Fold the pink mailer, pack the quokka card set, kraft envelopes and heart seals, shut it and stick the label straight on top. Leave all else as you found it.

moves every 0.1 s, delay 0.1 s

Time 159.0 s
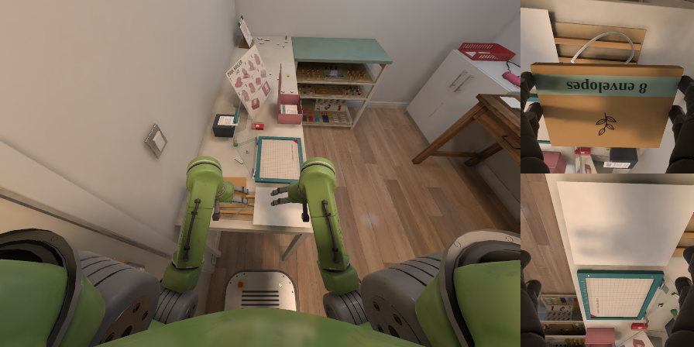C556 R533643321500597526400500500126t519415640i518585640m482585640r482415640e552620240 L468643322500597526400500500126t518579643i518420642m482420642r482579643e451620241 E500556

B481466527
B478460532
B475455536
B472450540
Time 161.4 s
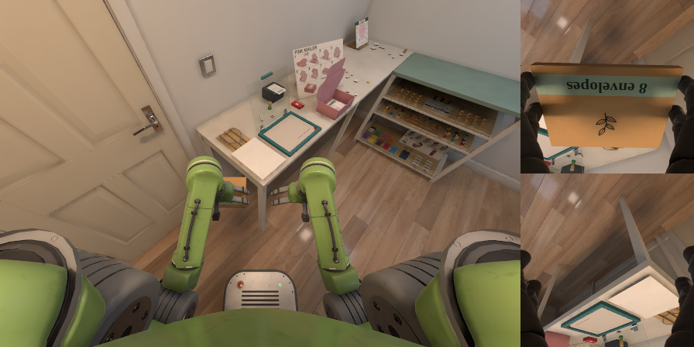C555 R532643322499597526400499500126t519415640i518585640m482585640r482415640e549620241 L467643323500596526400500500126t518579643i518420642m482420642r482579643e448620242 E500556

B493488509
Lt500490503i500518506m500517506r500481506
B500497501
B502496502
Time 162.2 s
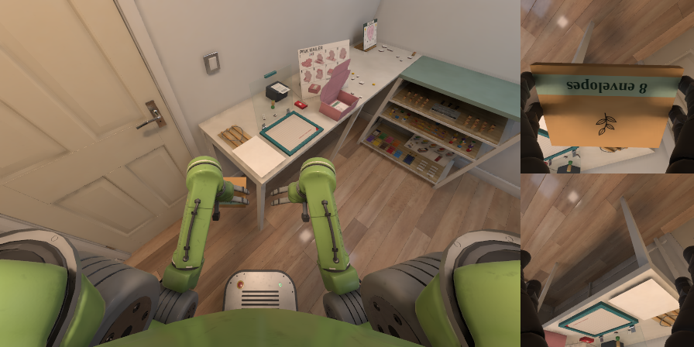C556 R533643322500597526400500500126t519415640i518585640m482585640r482415640e551620241 L468643322500596526400500500126t518579643i518420642m482420642r482579643e451620241 E500556

B507475510
B508471511
B509468513
B510465514
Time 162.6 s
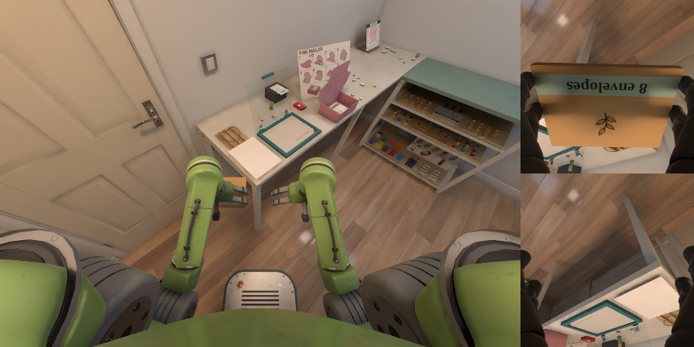C555 R533643322500597526400500500126t519415640i518585640m482585640r482415640e550620241 L467643323500596526400500500126t518579643i518420642m482420642r482579643e450620242 E500556

B511462516
B513458517
B514455518
B515452519
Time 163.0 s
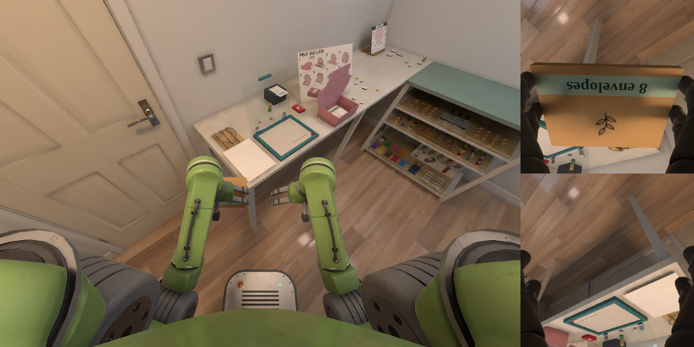C555 R533643322500597526400500500126t519415640i518585640m482585640r482415640e551620241 L468643323500596526400500500126t518579643i518420642m482420642r482579643e450620242 E500556

B515449520
B516446521
B517443522
B518441524
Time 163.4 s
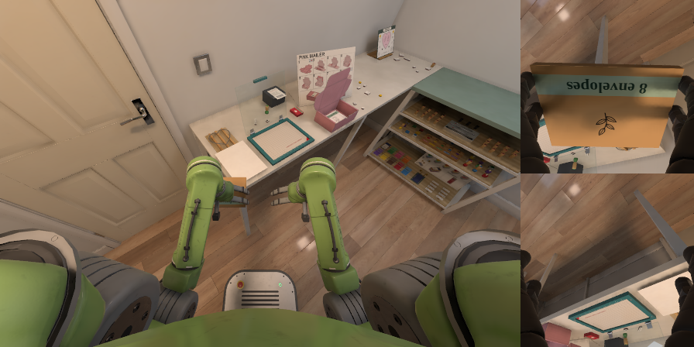C556 R533643322500597526400500500126t519415640i518585640m482585640r482415640e550620241 L467643322500596526400500500126t518579643i518420642m482420642r482579643e450620242 E500556

B519439525
B519437525
B520435526
B520433527
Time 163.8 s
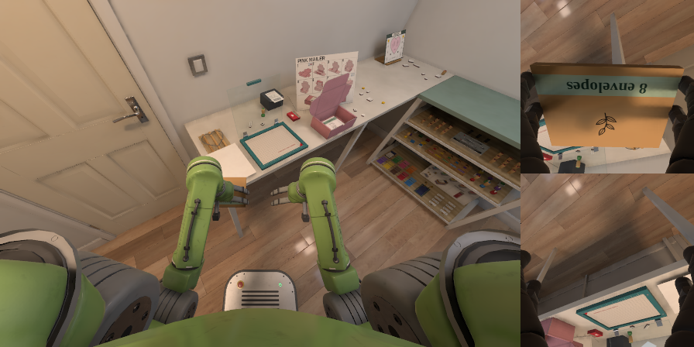C555 R532643322500597526400500500126t519415640i518585640m482585640r482415640e550620241 L467643323500596526400500500126t518579643i518420642m482420642r482579643e450620242 E500556

B521432527
B521431527
B522429528
B522428529
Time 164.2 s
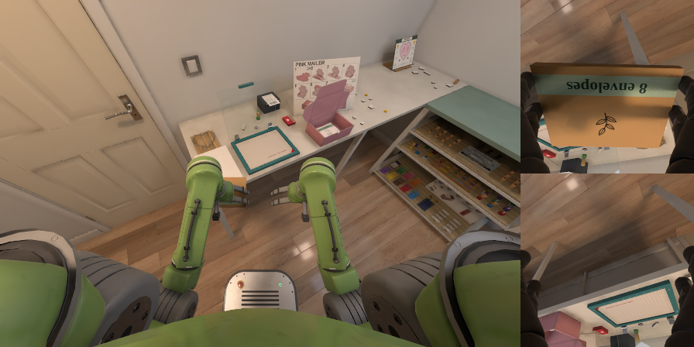C555 R532643322500597526400500500126t519415640i518585640m482585640r482415640e550620241 L467643323500596526400500500126t518579643i518420642m482420642r482579643e449620242 E500556

B523428529
B523428529
B523427529
B522427529
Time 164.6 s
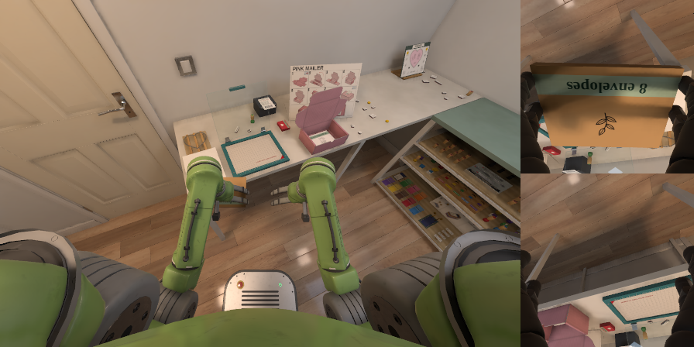C555 R532643322500597526400500500126t519415640i518585640m482585640r482415640e550620241 L467643323500596526400500500126t518579643i518420642m482420642r482579643e449620242 E500556

B522427529
B522427529
B523428529
B522430528
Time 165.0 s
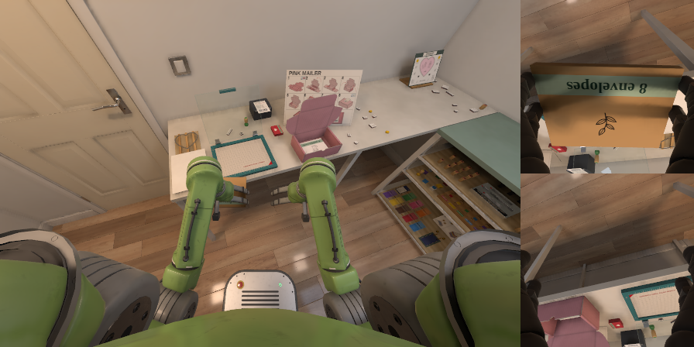C555 R532643322500597526400500500126t519415640i518585640m482585640r482415640e550620241 L467643323500596526400500500126t518579643i518420642m482420642r482579643e449620242 E500556

B522430528
B521432527
B521433527
B520435526
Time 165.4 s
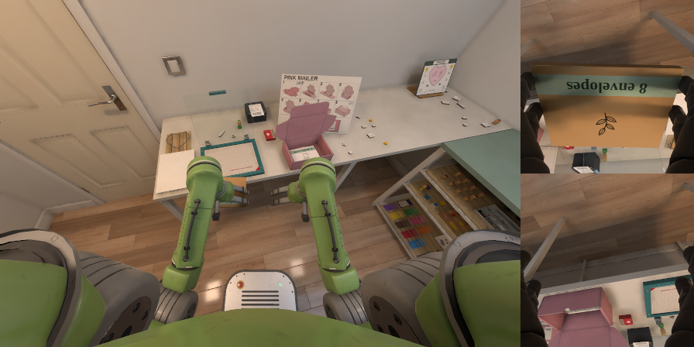C556 R532643322500597526400500500126t519415640i518585640m482585640r482415640e550620241 L467643322500596526400500500126t518579643i518420642m482420642r482579643e449620242 E500556

B519436526
B518438525
B518441523
B517443522
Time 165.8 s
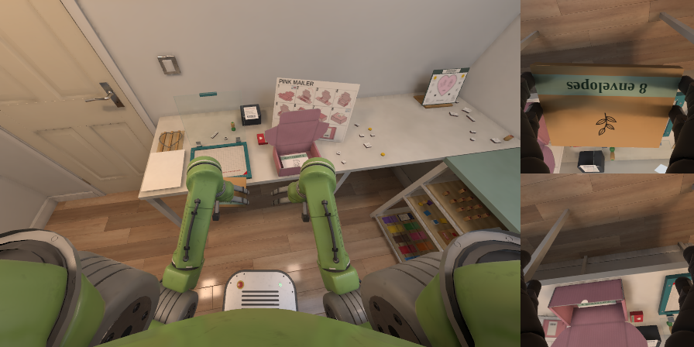C556 R532643322500597526400500500126t519415640i518585640m482585640r482415640e550620241 L467643322500596526400500500126t518579643i518420642m482420642r482579643e449620242 E500556

B517446522
B516448521
B515451520
B513454518
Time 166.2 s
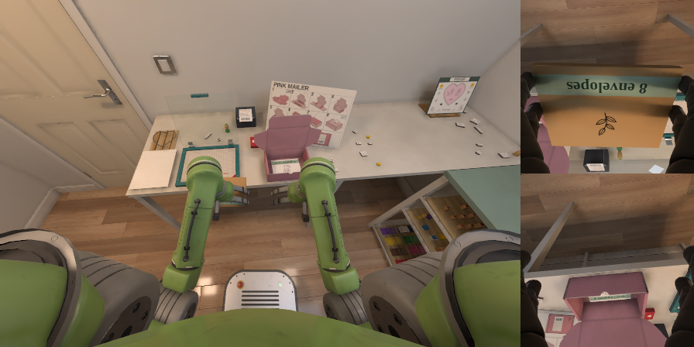C555 R532643322500597526400500500126t519415640i518585640m482585640r482415640e550620241 L467643322500596526400500500126t518579643i518420642m482420642r482579643e449620242 E500556

B512458517
B512461515
B511464514
B510467513
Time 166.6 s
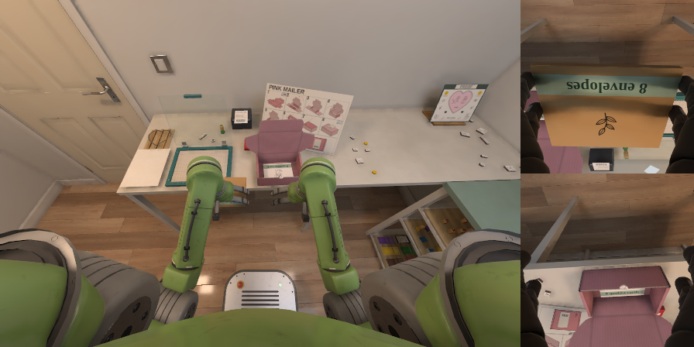C556 R532643322500597526400499500126t519415640i518585640m482585640r482415640e549620241 L467643322500596526400500500126t518579643i518420642m482420642r482579643e449620242 E500556

B508471512
B507475510
B506478508
B505482507
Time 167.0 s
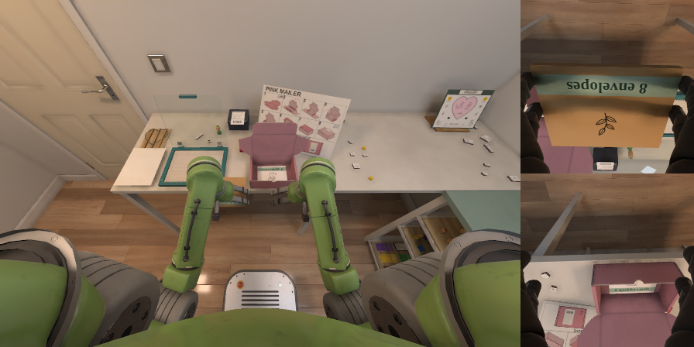C556 R532643322500597526400499500126t519415640i518585640m482585640r482415640e549620240 L467643322500597526400500500126t518579643i518420642m482420642r482579643e449620241 E500556

B504486506
B503491504
B502494502
hold
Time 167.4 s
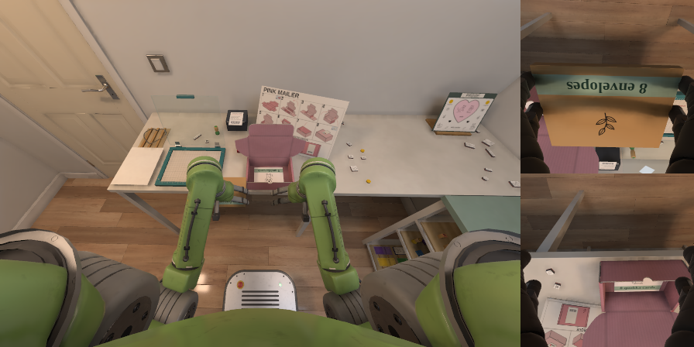C556 R532643322500597526400499500126t519415640i518585640m482585640r482415640e549620241 L467643322500596526400500500126t518579643i518420642m482420642r482579643e449620242 E500556

hold
hold
hold
hold
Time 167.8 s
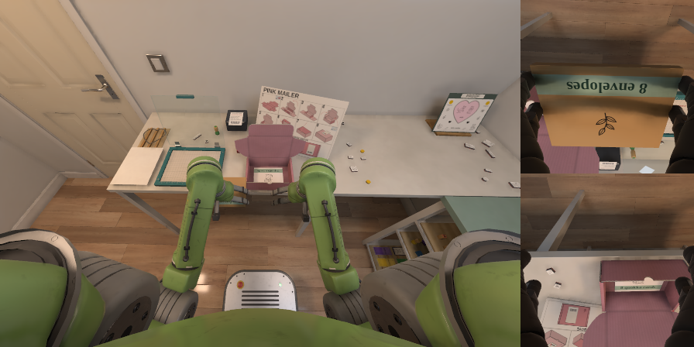C556 R532643322500597526400500500126t519415640i518585640m482585640r482415640e550620241 L467643322500596526400500500126t518579643i518420642m482420642r482579643e449620242 E500556

hold
L517500515498500500500
L534500531496500500500
L543501540496500500500
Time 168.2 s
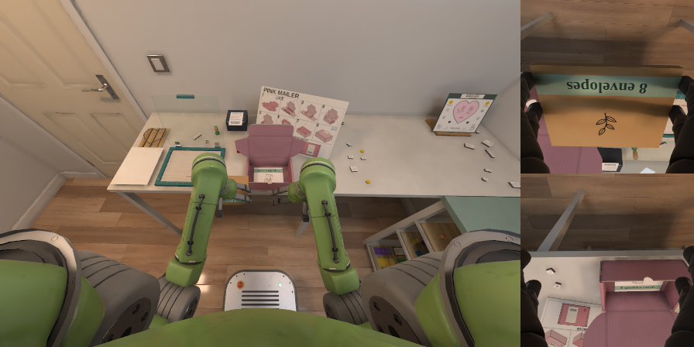C555 R532643322500597526400500500126t519415640i518585640m482585640r482415640e550620241 L472643327500597524400500500126t518579643i518420642m482420642r482579643e450620245 E500556

L543502540496500500500
L542504539496500500500
L542505538497500499500
L542508538497500499500
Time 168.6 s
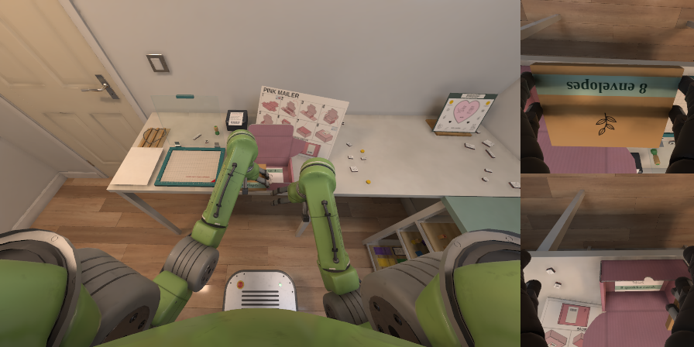C556 R532643322500597526400500500126t519415640i518585640m482585640r482415640e550620240 L489645342499599517400499500126t518579643i518420642m482420642r482579643e459614265 E500556

L541510537497500499500
Re500499500 L537512535497500499500e526492541
Re500498500 L533514531497501499500e523493536
L522521523496501500500
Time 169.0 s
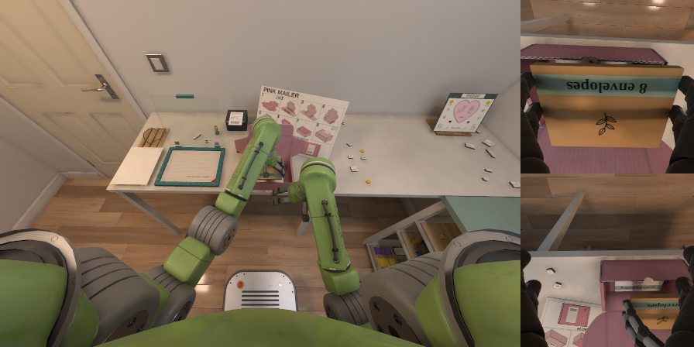C556 R532643322500597526400500500126t519415640i518585640m482585640r482415640e550620240 L505649357499599511400499500126t518579643i518420642m482420642r482579643e470609283 E500556

L513529514495500499500
L504534507494500499500
L500534504494500499500
L498529502
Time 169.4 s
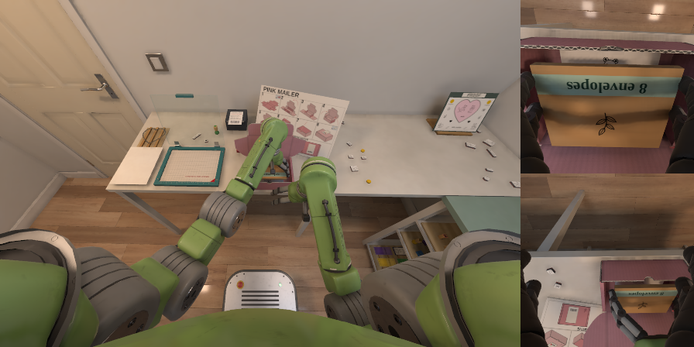C556 R532642321500597526400500500126t519415640i518585640m482585640r482415640e550619240 L510661363499600502400499501126t518579643i518420642m482420642r482579643e475607293 E500556

L499524500
L499521499
L500518498500500500500
L499511499
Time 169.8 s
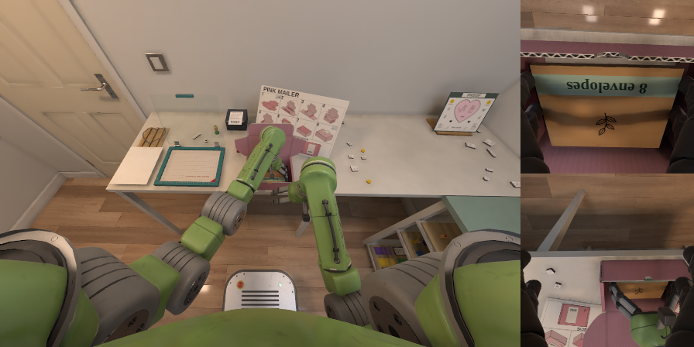C556 R532642321500597526400500500126t519415640i518585640m482585640r482415640e550619240 L510672363500600500400500500126t518579643i518420642m482420642r482579643e475610294 E500556

hold
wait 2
Lt500495503i500509504m500508504r500491504
Lt500501500i500500501m500500501r500500501
Lt500501499i500499499m500499499r500501499
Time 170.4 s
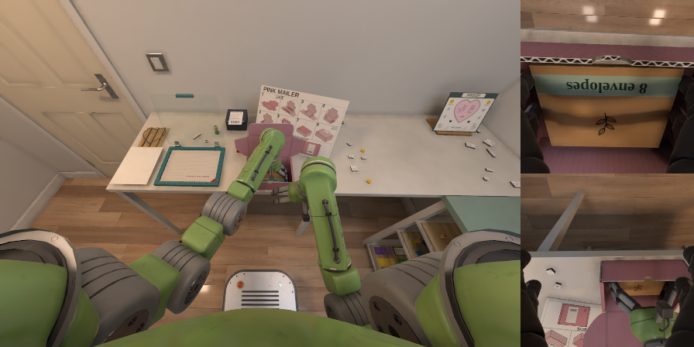C556 R532642322500597526400500500126t519415640i518585640m482585640r482415640e550619240 L510673364500600500400500500126t518579643i518419642m482419642r482580642e475611295 E500556

Lt500501499i500499499m500499499r500501499
Lt500501498i500499498m500499498r500501498
Lt500502498i500498498m500498498r500502498
Lt500503498m500498498r500503498
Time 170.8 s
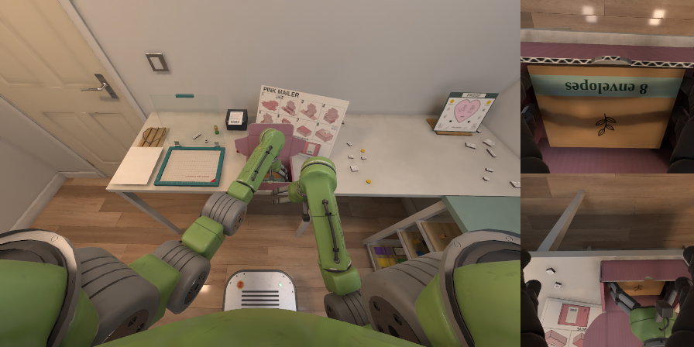C556 R532642321500597526400500500126t519415640i518585640m482585640r482415640e550619240 L510673363500600500400500500126t518582641i518416640m482416640r482582641e475611295 E500556

Lt500502499r500502499
Lt500503499i500499500m500499500r500502500
Lt500503499i500498500m500499500r500502500
L500491499m500499500r500502499
L500478499m500499500r500502499
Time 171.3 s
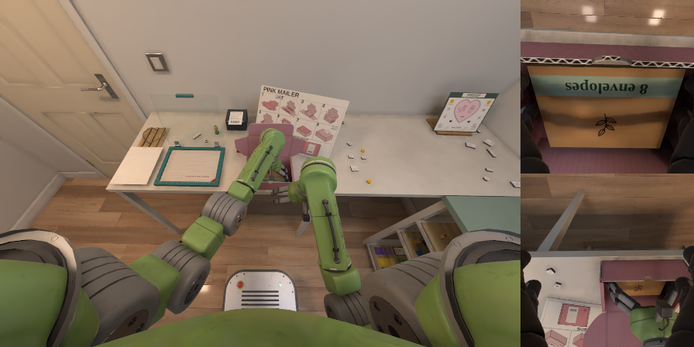C556 R532642321500597526400500500126t519415640i518585640m482585640r482415640e550619240 L510673363500600500400500500126t518586639i518413639m482414639r482586639e475611295 E500556

L500463497504500500500t500501500i500500499
L499453494509500500500m500499500
L493454484509491499500
L482466472503474497500i500499500e485500472
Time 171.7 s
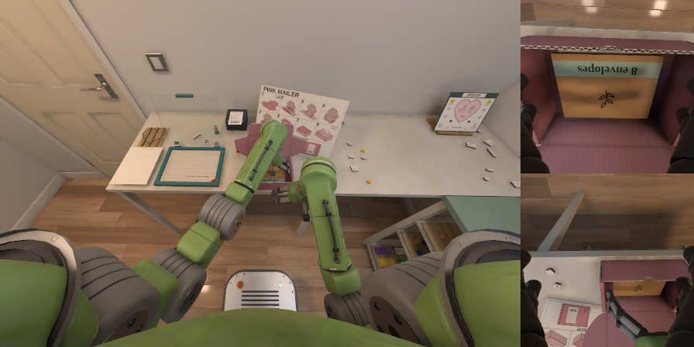C556 R532642321500597526400500500126t519415640i518585640m482585640r482415640e550619240 L510658362500600508400500499126t518587638i518413638m482413638r482587638e475609291 E500556

Re500500500 L474478462498461494500e479500470
L471483460497457493500
L470485459497456493500
Re500501501 L471487459498456492500e475498459
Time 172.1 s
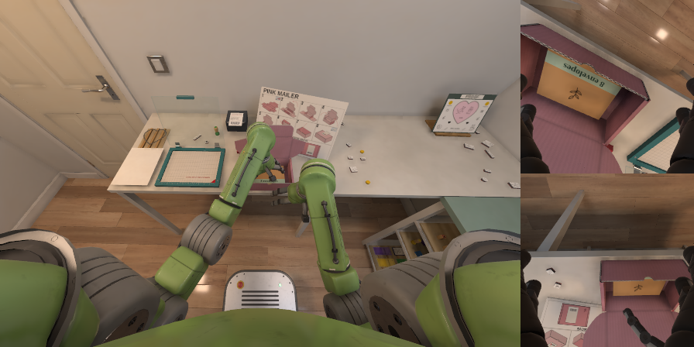C556 R532644322500597526400499500126t519415640i518585640m482585640r482415640e550621240 L500650348504599509414508449126t518588638i518412638m482412638r482587638e467611278 E500556

L471489458499456492500e476507458
L471491458500456493500e478513456
L471493458501456493500
L471495458502456493500
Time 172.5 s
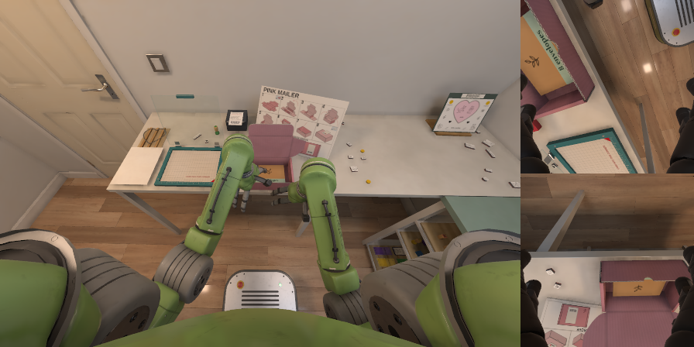C556 R532643322500597526400500500126t519415640i518585640m482585640r482415640e550620241 L489644331508599514462516409126t518588638i518412638m482412638r482587638e457612260 E500556

L478496466501465495500
L488499482500482498500
L497500495
L500501500
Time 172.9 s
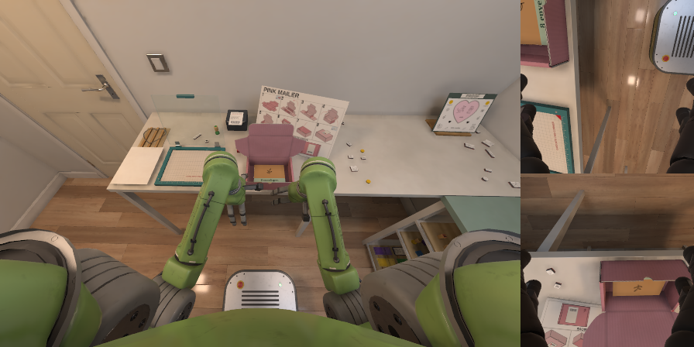C555 R532643322500597526400500500126t519415640i518585640m482585640r482415640e550620241 L481642321508598520501520402126t518587638i518412638m482412638r482587638e450612244 E500556

Le503518507
hold
hold
Lt500498501i500502501m500502501r500498501
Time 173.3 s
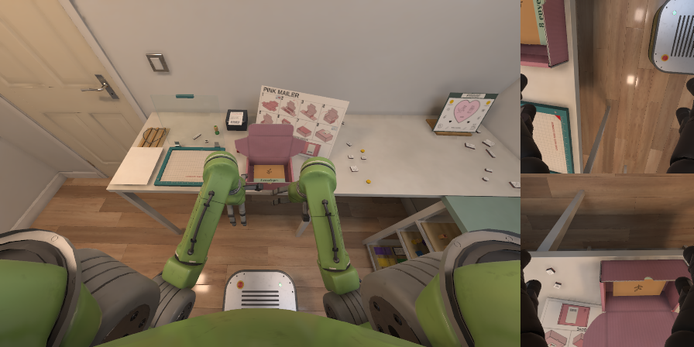C556 R532643322500597526400500500126t519415640i518585640m482585640r482415640e550620241 L481642321507598519500519402126t518587638i518412638m482412638r482587638e450611243 E500556

Lt500494504i500506504m500506504r500494504
Lt500490507i500511507m500511507r500490507
Lt500489507i500511507m500511507r500489507
Li500508505m500508505
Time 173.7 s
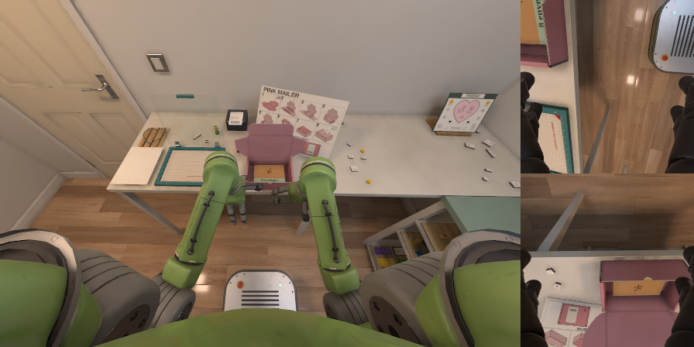C556 R532643322500597526400500500126t519415640i518585640m482585640r482415640e550620241 L481642321507598519500519402126t518580644i518420643m482420643r482581643e450611244 E500556

hold
hold
Lm500501500
B501500500
B507501500
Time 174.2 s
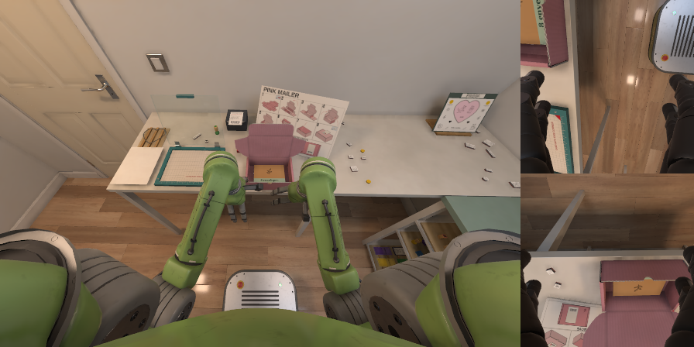C556 R532643322500597526400500500126t519415640i518585640m482585640r482415640e550620241 L481642321507598519500519402126t518574647i518426647m482426647r482574647e450611244 E500556

B519502499
B534503498
B545504498
B551504498
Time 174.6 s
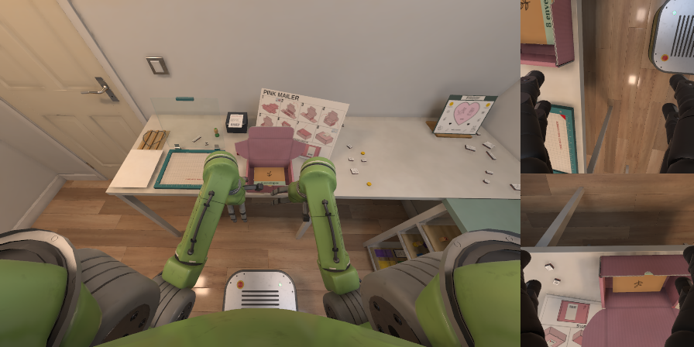C555 R532642323500596527400500500126t519415640i518585640m482585640r482415640e550620244 L481642322507598520500520402126t518574647i518426647m482426647r482574647e450612247 E500556

B553504498
B549504498
B541504499
B528503499
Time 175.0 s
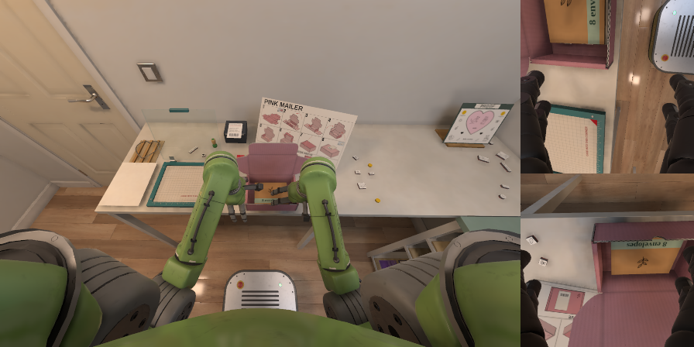C556 R532643321500597525400500500126t519415640i518585640m482585640r482415640e550620239 L481643320507598519500519402126t518574647i518426647m482426647r482574647e450611242 E500556

B514501500
hold
hold
hold
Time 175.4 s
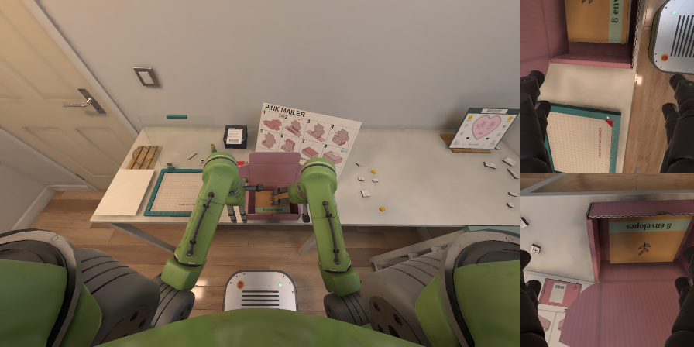C556 R533643320500597526400500500126t519415640i518585640m482585640r482415640e551620238 L482642319508598519500519402126t518574647i518426647m482426647r482574647e450611241 E500556

hold
hold
hold
hold
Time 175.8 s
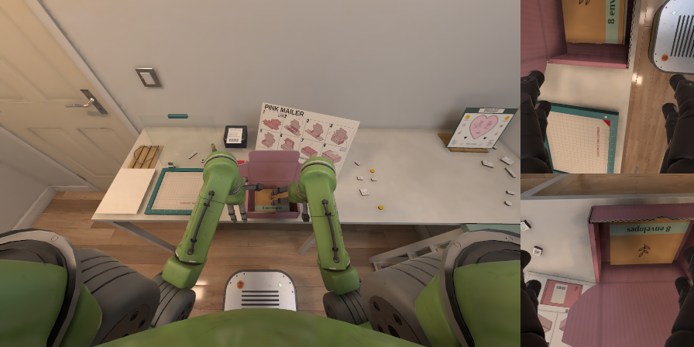C555 R532643322500597526400500500126t519415640i518585640m482585640r482415640e550620241 L481642321507598519500519402126t518574647i518426647m482426647r482574647e450611244 E500556

hold
hold
L493478510511500497500t500496500i500504500m500504500r500496500
L485459524520500494500t500490500i500510500m500510500r500490500
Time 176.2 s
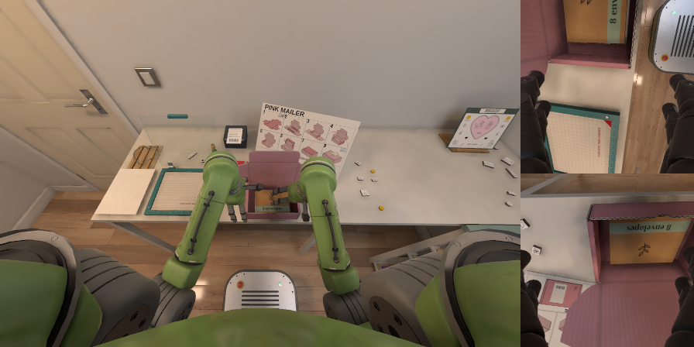C556 R532643322500597526400500500126t519415640i518585640m482585640r482415640e550620241 L481642321507598519500519402126t518574647i518426647m482426647r482574647e450611244 E500556

L483454537516500495500t500489500i500511500m500512500r500488500
L487462547504500499500t500491499i500510499m500511499r500489499
L491470554494500502500t500493499i500510499m500510499r500490499
L494475557489500504500t500494500i500504500m500504500r500496500e516479584
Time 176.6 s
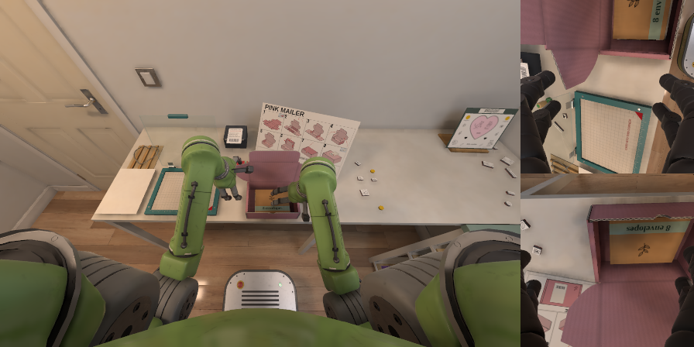C555 R532642322500597526400500500126t519415640i518585640m482585640r482415640e550620242 L476626336513592536502536407107t518562647i518438647m482439647r482561647e452610251 E500556

Re500502501 L496480555487500505500e513471578
L496484552487500505500t500501501i500507501m500508501r500492501
L497489548487499505500t500502500i500503500m500502500r500498500
L498506547487499505500t500499500i500499500
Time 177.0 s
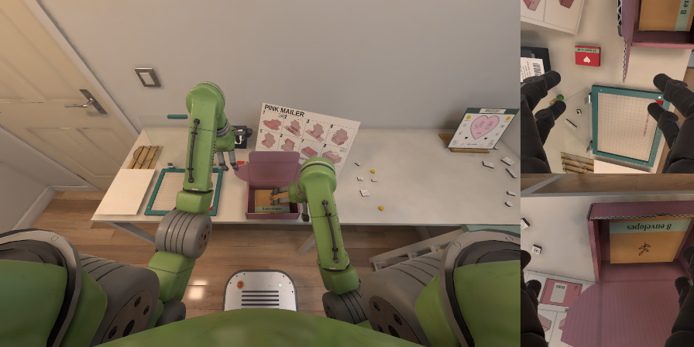C556 R532643322500597526400500500126t519415640i518585640m482585640r482415640e550621240 L473619357508598519500519402097t518557647i518444647m482445647r482555647e457598281 E500556

L501523547489500504500t500493500i500507500m500507500r500493500
L503543539493500503500t500497500i500500499m500499500r500501500
L504555528497500502500
L505562519499500502500
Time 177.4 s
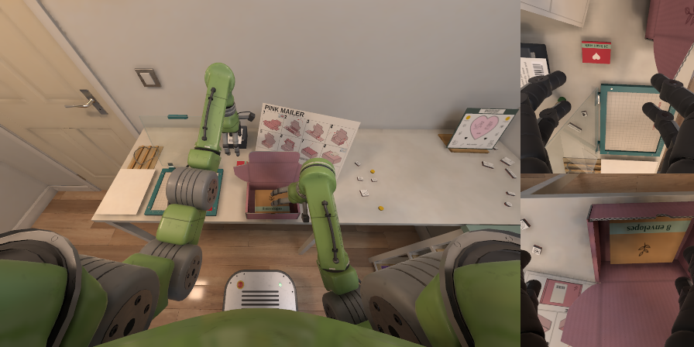C556 R532643321500597526400500500126t519415640i518585640m482585640r482415640e550621240 L473627376502600501500501400088t518553647i518449647m482450647r482550647e460591303 E500556

L505557515i500498500
L503535508
L501514501
L501502498
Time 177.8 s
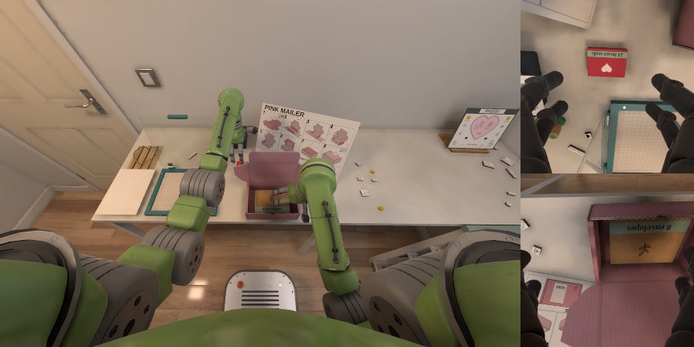C556 R532643321500597526400500500126t519415640i518585640m482585640r482415640e550621240 L475648382500600499500499400093t518554647i518446646m482446647r482554647e461600308 E500556

hold
L501504499
L501522499
L501538499500501501500
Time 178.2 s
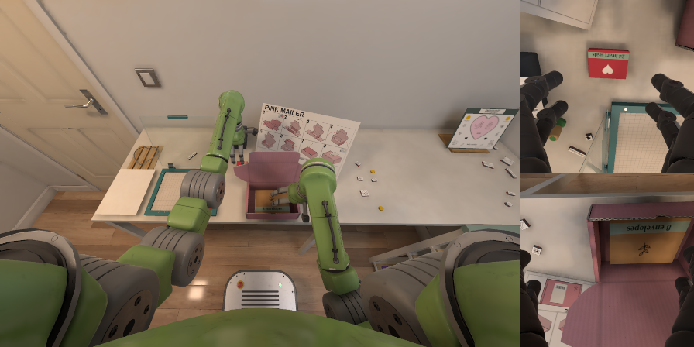C556 R532643321500597526400500500126t519415640i518585640m482585640r482415640e550621240 L475649383500600500500500400093t518554647i518445646m482446647r482554647e461602308 E500556

L500543498
L500538498
L500531498
L500526498
